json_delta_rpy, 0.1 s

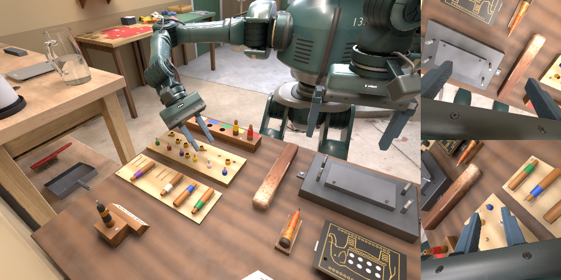R 465 -255 97, 29 67 -69, 72 -63 -30, 31. L 478 42 200, 0 0 -100, 0 -100 0, 110. Base. Camera 870 -54 455, -72 -32 -61, -37 93 -5

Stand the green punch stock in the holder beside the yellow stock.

{"right": {"position": {"x": 11.5, "y": 2.6, "z": -3.8}, "rotation": {"roll": -3.1, "pitch": 4.5, "yaw": -4.0}}}
